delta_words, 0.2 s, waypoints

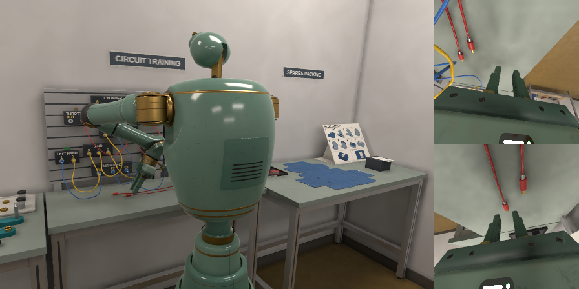R 8 472 1505, 44 86 25, -49 0 87, 26. L -333 457 1204, -43 86 -26, 51 0 -86, 26. Base. Camera 523, 1 20 98, 100 -5 0

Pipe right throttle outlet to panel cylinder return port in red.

R right 2 down 8 away 1 L right 0 B500500500
